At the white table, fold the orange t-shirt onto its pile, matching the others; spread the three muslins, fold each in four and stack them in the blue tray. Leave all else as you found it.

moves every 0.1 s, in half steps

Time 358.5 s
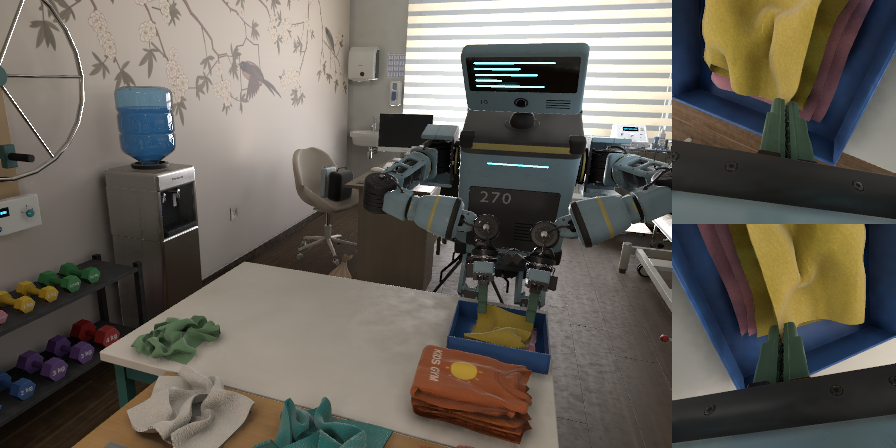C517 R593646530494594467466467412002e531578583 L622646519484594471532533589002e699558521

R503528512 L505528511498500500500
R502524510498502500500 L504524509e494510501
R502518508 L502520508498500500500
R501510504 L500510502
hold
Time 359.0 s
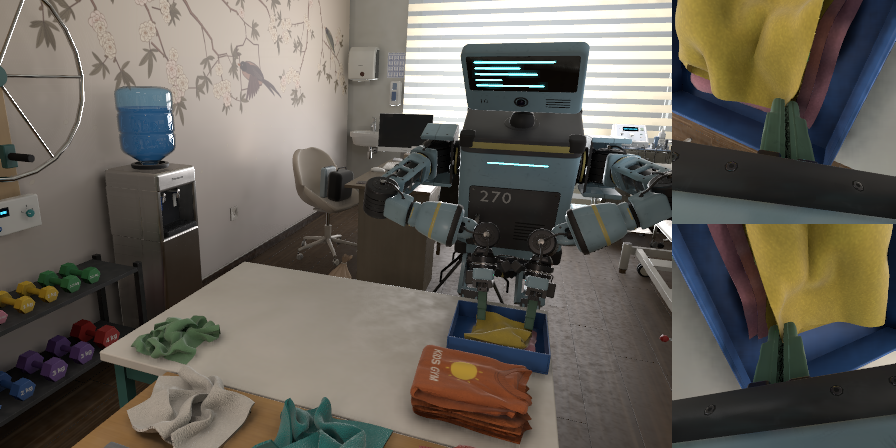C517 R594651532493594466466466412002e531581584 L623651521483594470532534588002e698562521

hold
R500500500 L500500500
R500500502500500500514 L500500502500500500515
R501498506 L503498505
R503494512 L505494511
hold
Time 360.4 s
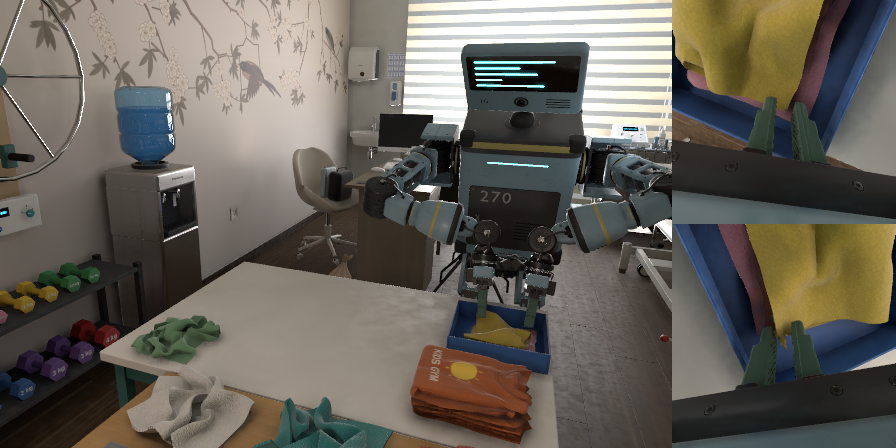C517 R595650534493595468466468412016e531581584 L624650523484595471532532589017e698561521

R505498513517498494500 L505498513517500494500
R505496513519500493500 L505496513518500491500
R503494512519500495500 L503492512518500491500
R502486508517500496500 L502486508517500494500
R501468506515500494500 L503470505513500495500
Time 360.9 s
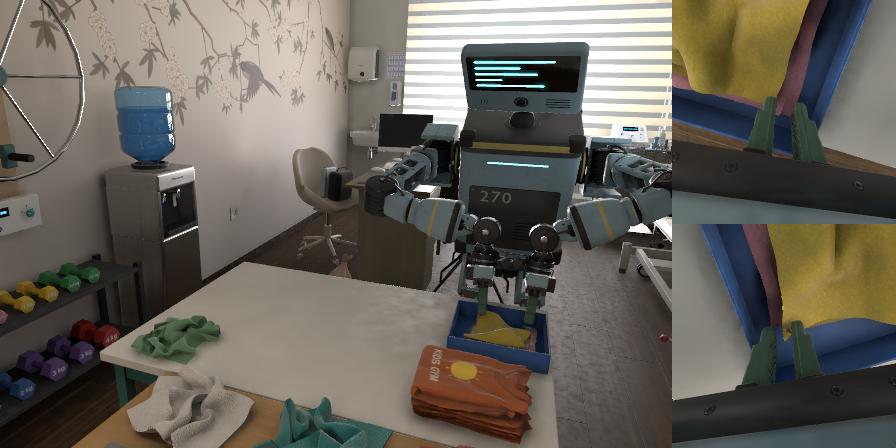C517 R596648537498599484465485408016e532580583 L625648526491599487534515593017e698560521

R499452504511498495500 L505454503511500495500e506468500
R497444503508498498500 L504444501509500496500
R494442501506500499500 L503442497505500497500
R489440497504502499500e491462498 L504440491503500497500
R484438494504500499500 L504436484
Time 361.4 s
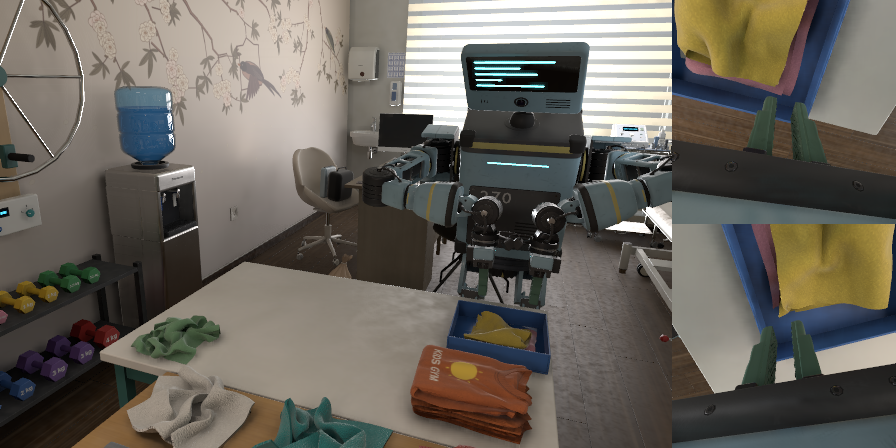C517 R594633538501600491465492407016e529571583 L626633526494600494534508594017e701551522

R479436491 L505436480502500500500
R474436486502500501500 L506436476502500500500e516464506
R471438485 L507436471
R471438485502500500500 L507438469501500498500
R471442485 L507442471
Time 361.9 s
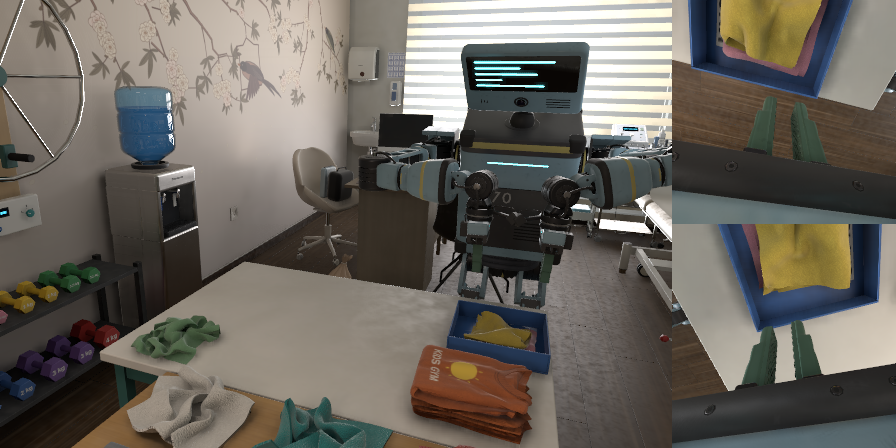C517 R588616534501600494465494406016e527562584 L628616519495600496535506594017e705543523

R473446484 L506446474
R483468490 L502468483
L500490494
hold
hold
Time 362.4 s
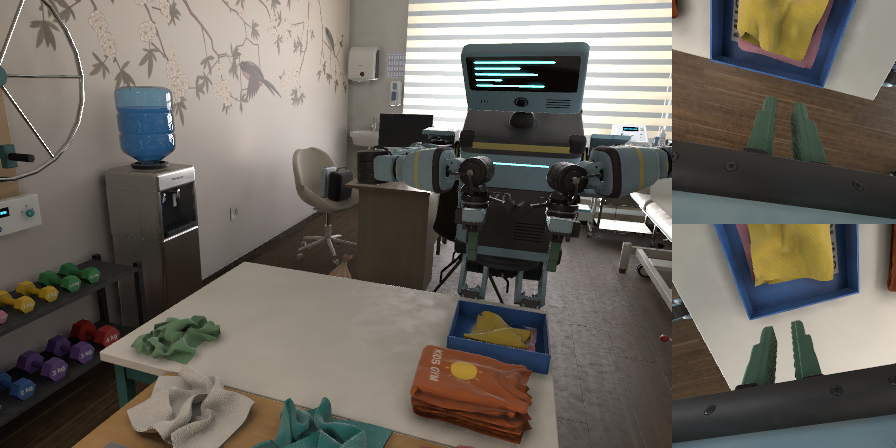C517 R584608532501600494465495406016e526559585 L628608515495600496535505594017e707540524

L490520494
L478542487502500500500e474520494
R500500500 L469558483e461528493
L466564482e459534494
L466568482500500500500e455540495
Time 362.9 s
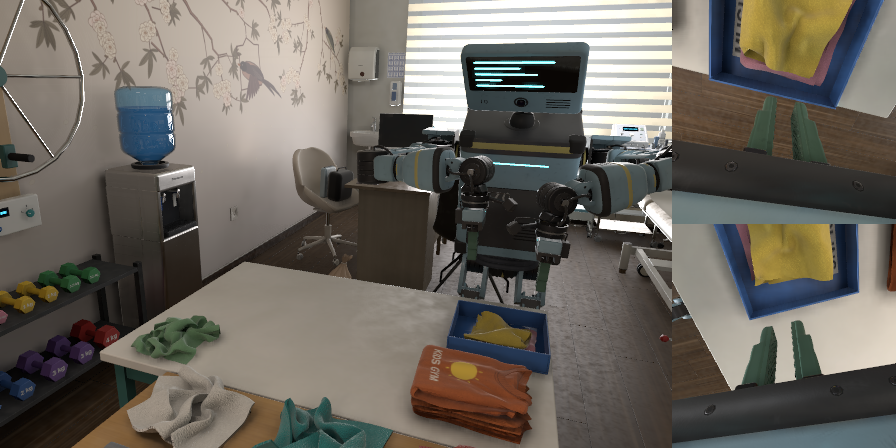C517 R584608532501600494465494406016e526559585 L622621511496600497535504594017e699546522

L469572483502500500500e458544496
L471572485e460546498
L476572485502500500500e463546501
L479568489504500499500
L483562492504500499500
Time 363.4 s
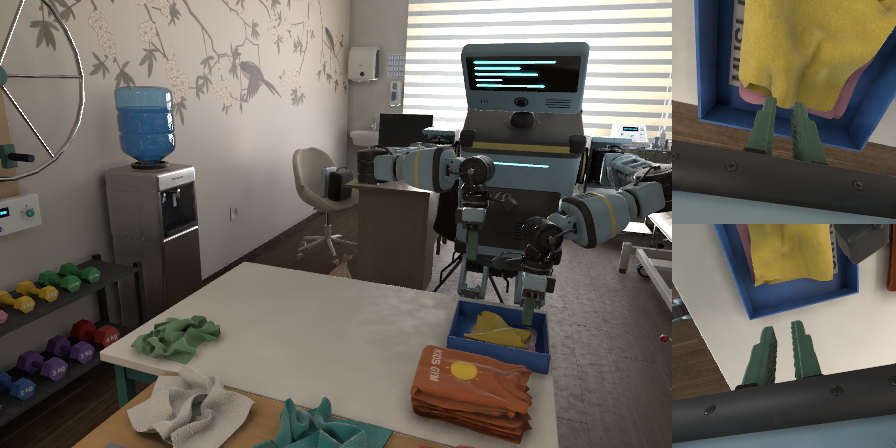C517 R584608532501600494465494406016e526559585 L615641508497600500535501594017e688558522

L491554496
L496542499500500500500
L500532500
L500526502
L500520502
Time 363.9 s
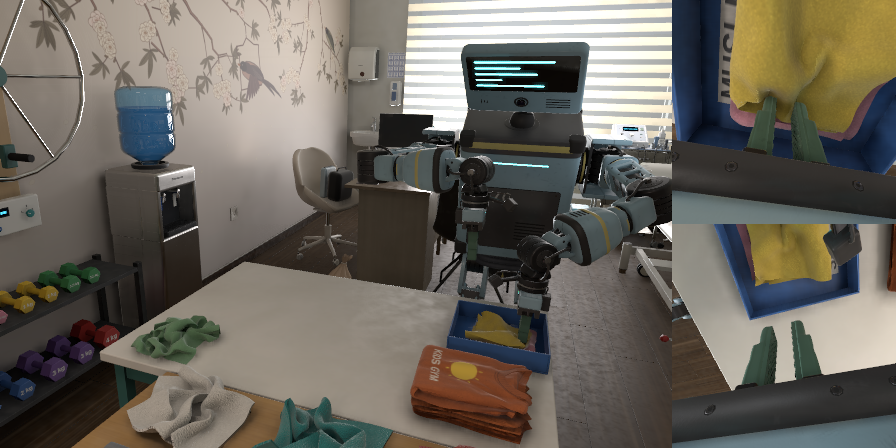C517 R584608532501600494465494406016e526559585 L614651508497600501535500594017e685566523

L500514502
hold
hold
hold
L502488500
L502474500e505478497
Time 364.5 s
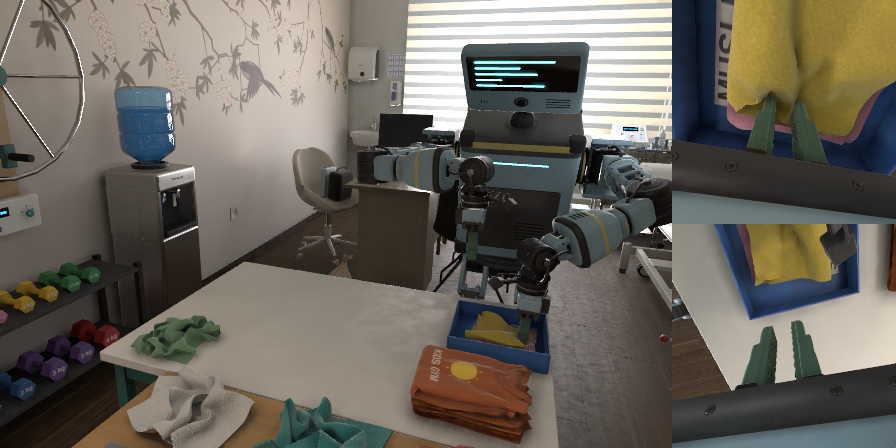C517 R584608532501600494465494406016e526559585 L614651508497600501535500594017e685567523

L502458500e505468497
L502448501
L505434503
L510428508498500500500
L521418511496500501500e536444497
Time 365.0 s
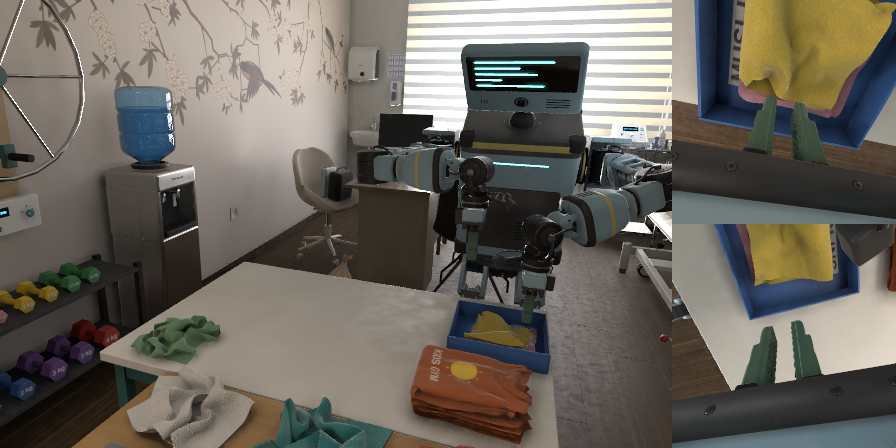C517 R584608532501600494465495406016e526559585 L615636508497600500535501594017e689557522

L533414516496500501500e543440499
L540412521e554444503
L543414522498500500500e557448506
L543426522498500500500e551456508
L535438518498500500500e546462509
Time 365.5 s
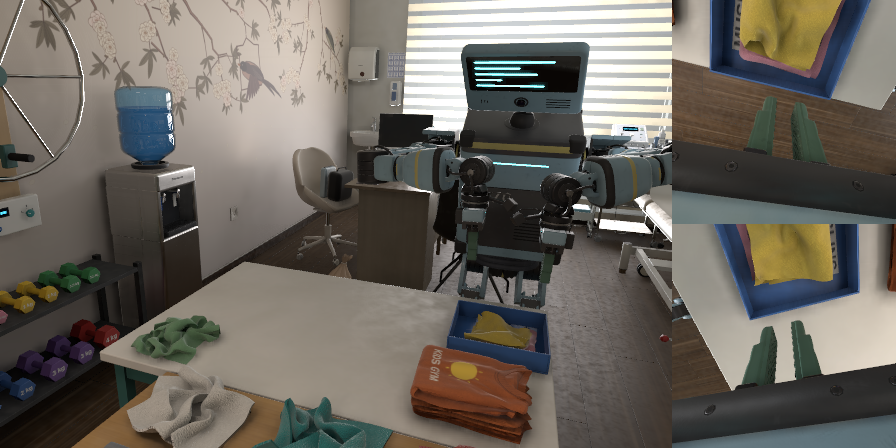C517 R584608532501600494465494406016e526559585 L626613514496600496535505594017e703542523

L521464511
hold
hold
hold
hold
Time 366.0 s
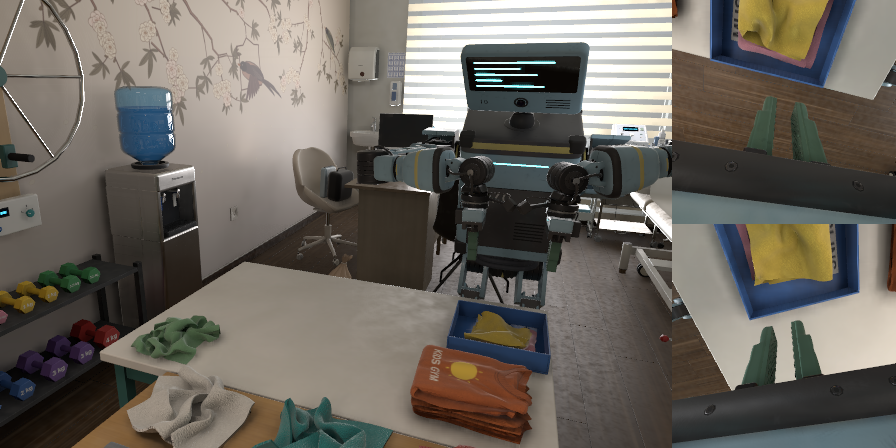C517 R584608532501600494465495406016e526559585 L628608515496600496535505594017e707539524

B500498500
B501496500
L498500500 B501494500
B501491500
B502488500
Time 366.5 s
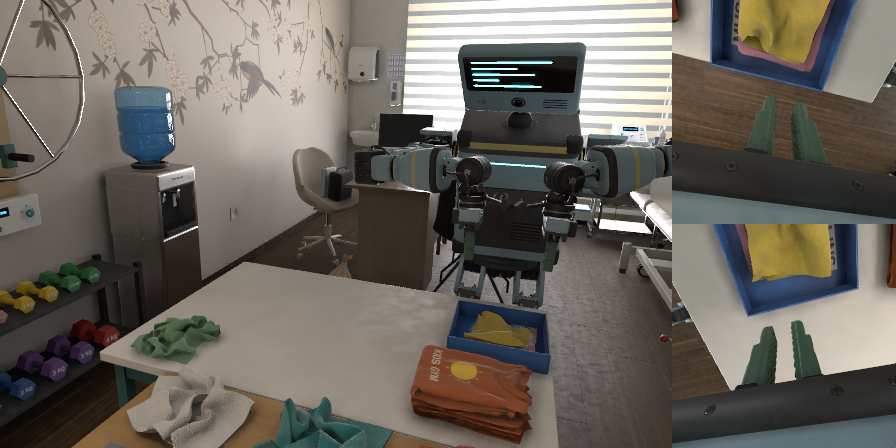C517 R581608532501600494465494406016e523559585 L626608516496600496535505594017e704539524

B502485500
B503483500
B503480499
B503478499
B504476500
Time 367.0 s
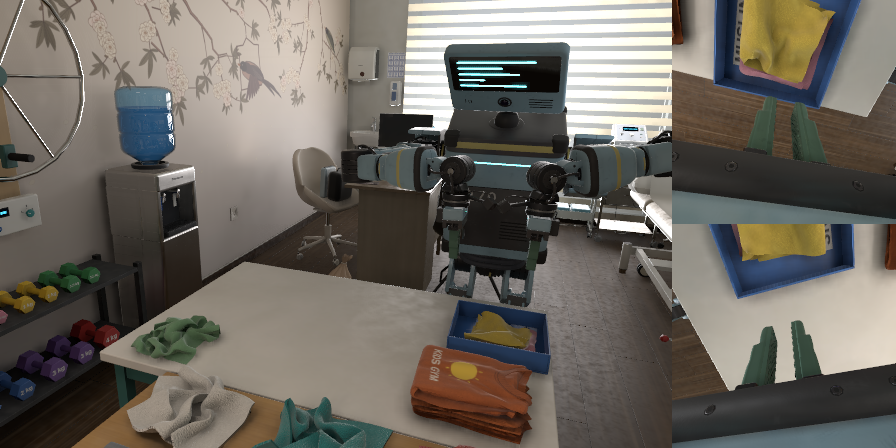C517 R571608534501600494465494407016e513559587 L616608518496600496535505594017e694539526

B504474500
B504472500
B505470500
B505468500
B505466499
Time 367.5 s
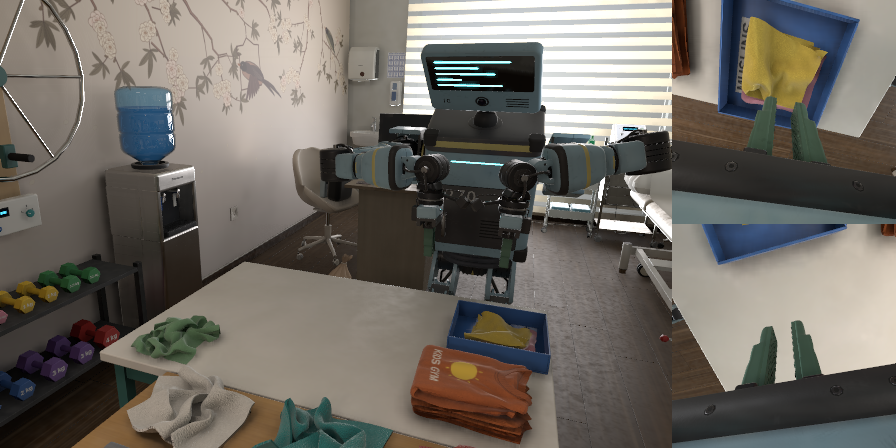C517 R556608537501600494465494407016e497559590 L600608521496600496535505594017e678539529

B505465499
B505464499
B506463500
B506462500
B506462500
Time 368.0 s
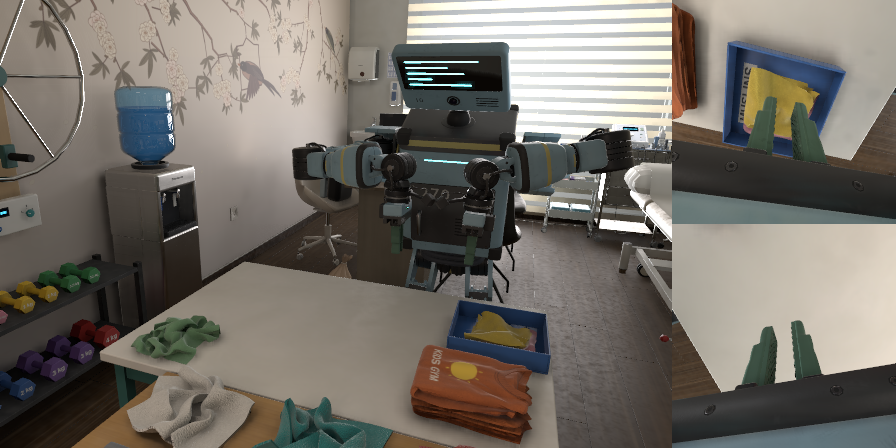C517 R536608541501600494465494407016e477559594 L580608524496600496535505594017e658539533

B506461499
B506461499
B506461500
B506460500
B506460499
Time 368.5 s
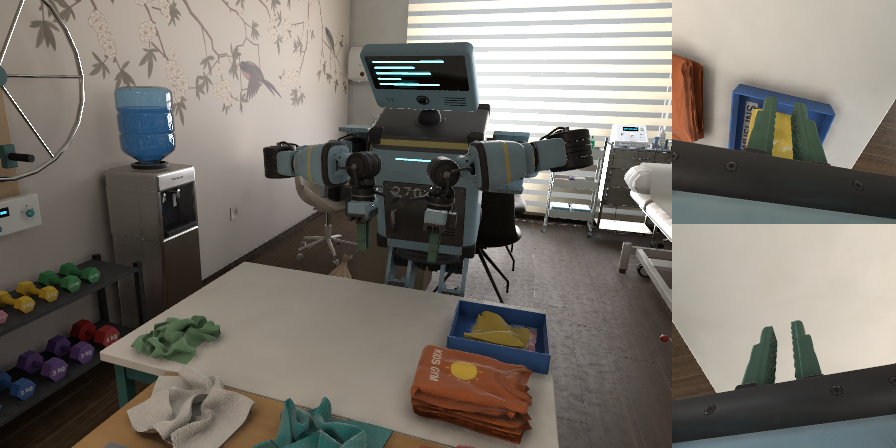C517 R514608545501600494465494407016e456559599 L558608529496600496535505594017e636539537

B506461499
B506462500
B506463500
B505464499
B505465499
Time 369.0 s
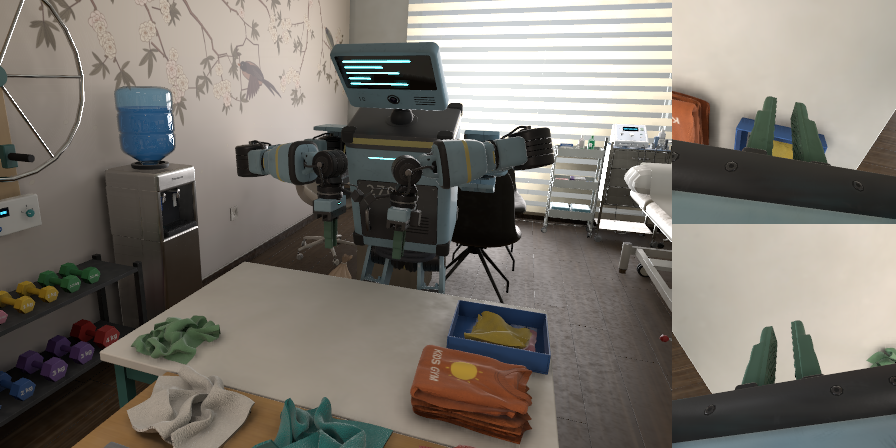C517 R493608550501600494464494407016e435559603 L537608533496600496535505593017e615539541

B505466500
B505468500
B505469500
B505471500
B504473500
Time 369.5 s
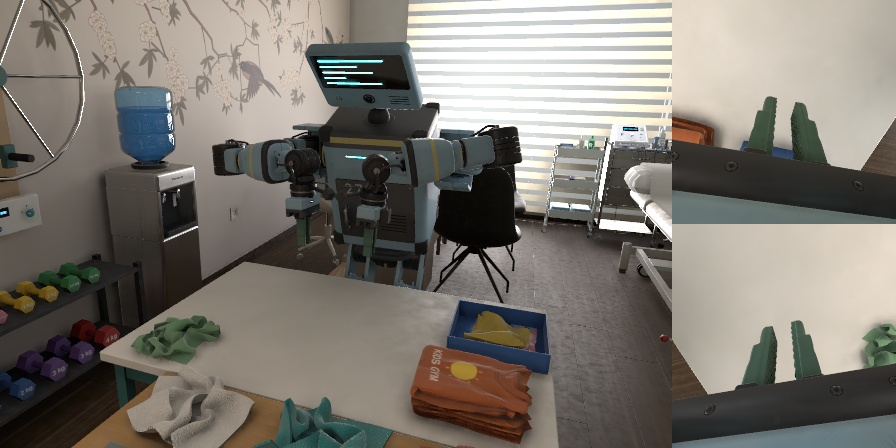C517 R475608553501600494464494407016e418559607 L520608536496600496535505593017e598539544

B503475499
B503478499
B503480500
B503482500
B503484500
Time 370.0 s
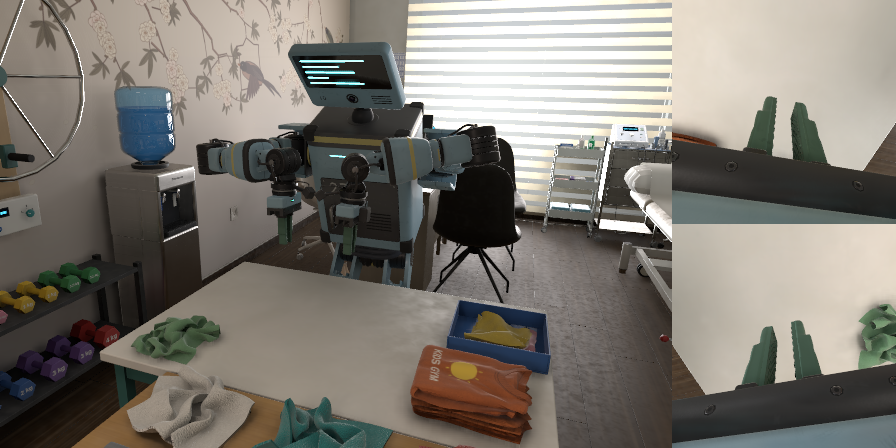C517 R463608556501600494464494407016e406559609 L508608539496600496535505593017e586539547

B502487500
B501490500
B501493500
B501495500
hold
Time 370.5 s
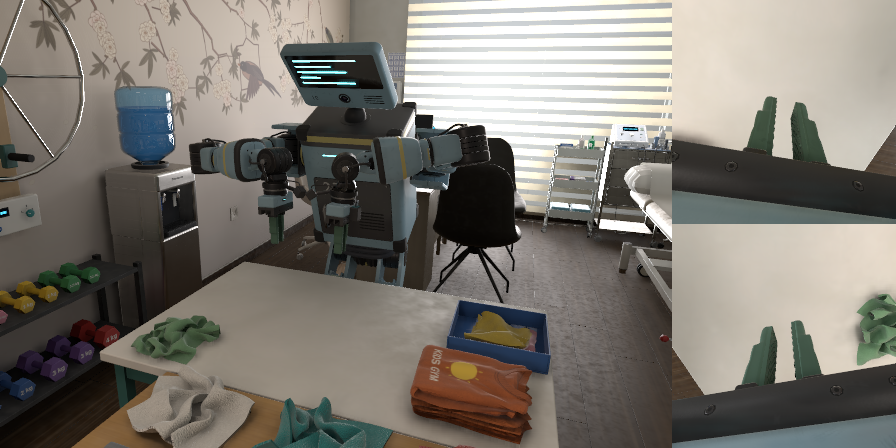C517 R458608557501600494464494407016e400559610 L503608540496600496535505593017e581539548

hold
B500499500
B500498500
B501497500
B501496500
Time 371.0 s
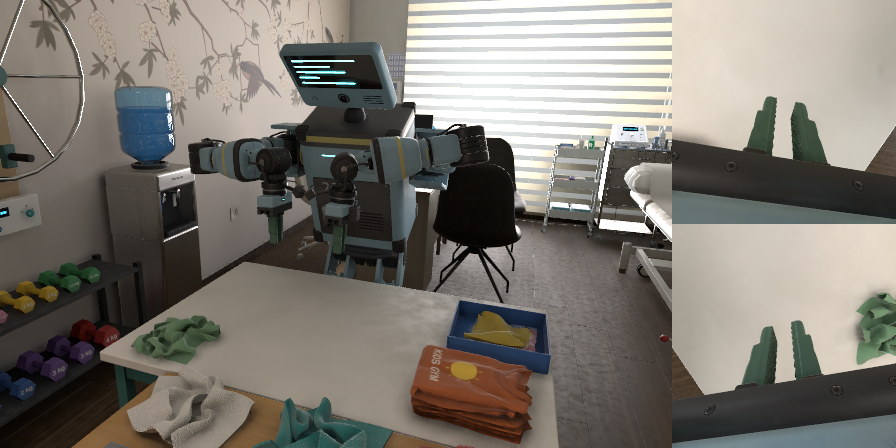C517 R457608557501600494464494407016e400559610 L502608540496600496535505593017e580539548

B501495500
B501494500
B501493500
B501493500
B501493499
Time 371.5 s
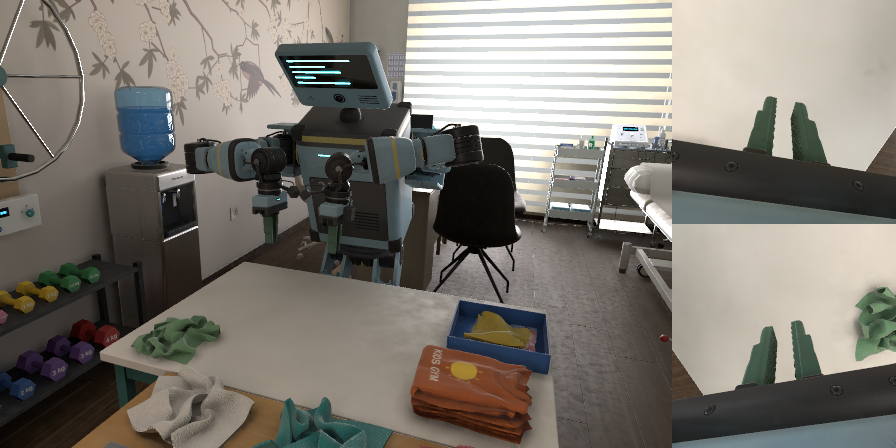C517 R454608557501600494464494407016e396559611 L498608540496600496535505593017e577539548

B501492499
B501491500
B501490500
B502490500
B502490500
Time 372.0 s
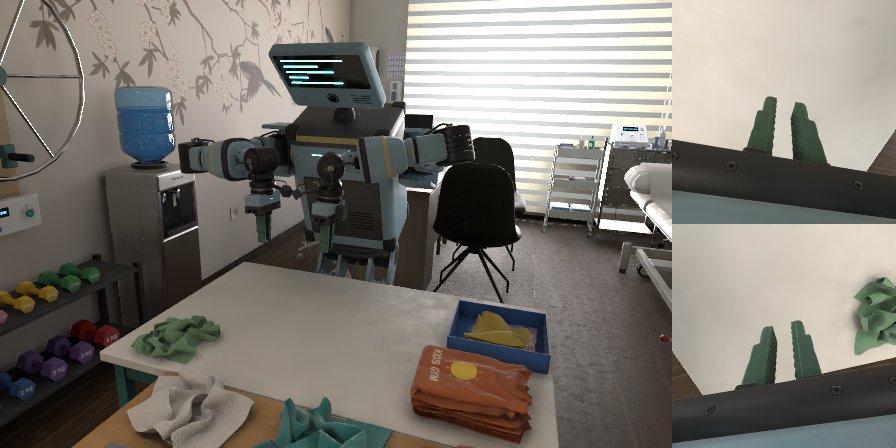C517 R449608559501600494464494407016e391559612 L493608542496600496536505593017e571539549

B502490500
B501490500
B501490500
B502489500
B502489500
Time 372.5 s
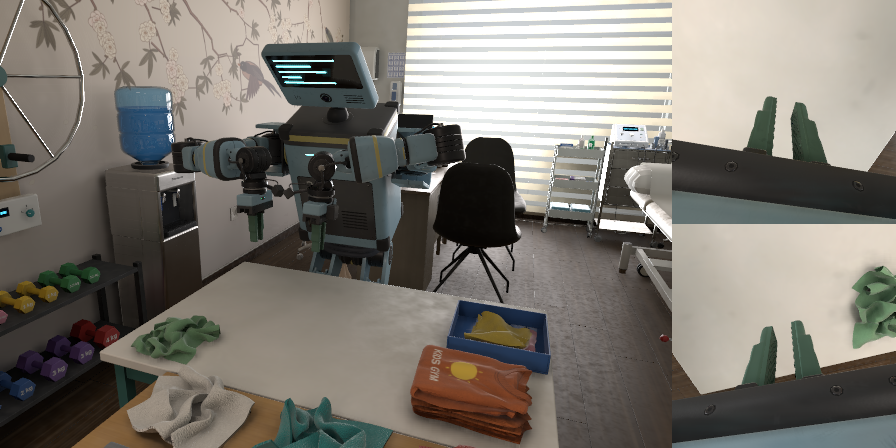C517 R444608560501600494464494407016e386559613 L488608543496600496536505593017e566539550

B502490500
B501490500
B501490500
B501491500
B502491500
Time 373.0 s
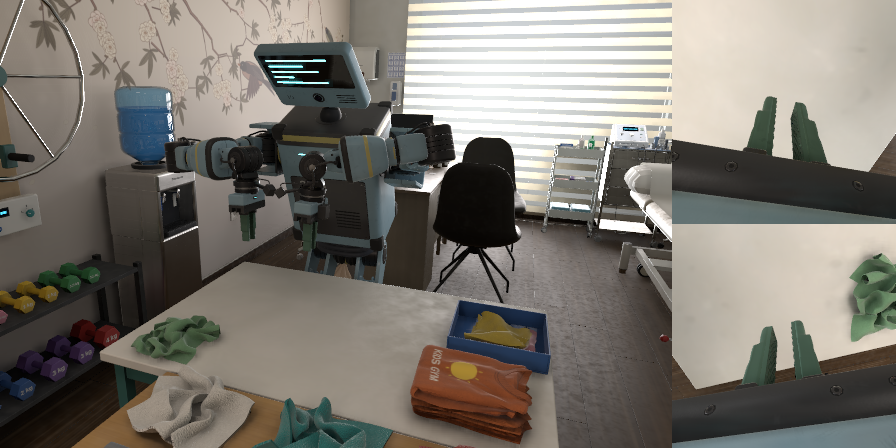C517 R438608561501600494464494407016e380559615 L482608544496600496536505593017e560539552

B502491500
B501492500
B501493499
B501494499
B501495500
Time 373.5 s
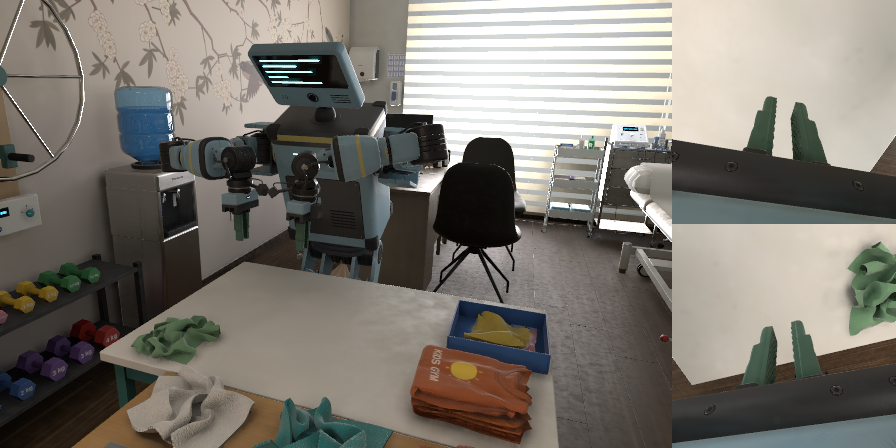C517 R434608562501600494464494407016e376559616 L478608545496600496536505593017e556539552

B500495500
B500496500
B501497500
B501498500
hold
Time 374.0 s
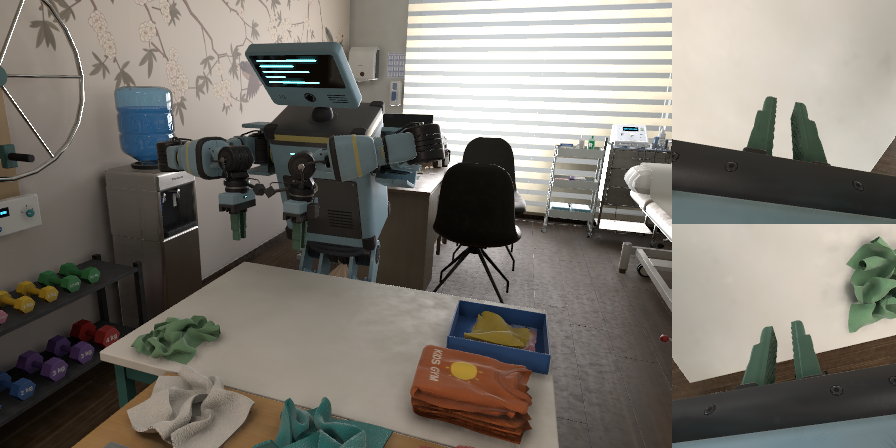C517 R432608562501600494464494407016e374559616 L476608545496600496536505593017e554539553

hold
hold
hold
hold
hold
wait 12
